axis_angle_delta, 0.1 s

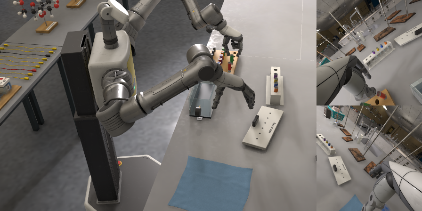R 520 -498 303, 0 0 -100, 100 0 0, 104, tips 9 -10 133, 25 112 135, 7 113 135, -11 113 131. L 624 101 139, 1 0 -100, -95 30 -1, 15, tips 15 -29 134, 16 -73 136, 7 -46 80, -11 -43 71. Base. Camera 332 -1611 1184, -5 79 -61, 100 -1 -9

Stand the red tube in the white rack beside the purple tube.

right position: 0.0 -0.1 0.0; rotation: -0.89 0.32 -0.32 0.1
left position: -1.5 1.0 -4.0; rotation: 0.14 0.99 -0.08 0.7; gripper: 1.4; index: 0.0 0.0 0.0; middle: 0.0 0.0 0.0; ring: 0.0 0.0 0.0
base: 0.0 0.0 0.0
